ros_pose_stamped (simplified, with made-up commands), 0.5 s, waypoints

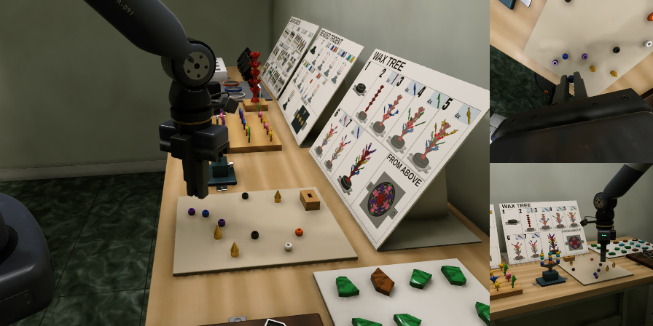R 419 -83 83, 0 -1 -100, 40 -92 0, 12. Base. Camera 102 -608 420, 57 70 -43, 77 -63 -1
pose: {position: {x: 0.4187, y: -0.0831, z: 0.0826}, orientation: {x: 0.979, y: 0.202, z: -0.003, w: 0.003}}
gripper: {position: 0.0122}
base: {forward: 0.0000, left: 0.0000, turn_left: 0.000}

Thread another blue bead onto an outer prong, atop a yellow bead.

pose: {position: {x: 0.4962, y: -0.0033, z: 0.1428}, orientation: {x: 0.979, y: 0.202, z: -0.001, w: 0.000}}
gripper: {position: 0.0003}
base: {forward: 0.0002, left: 0.0000, turn_left: 0.000}
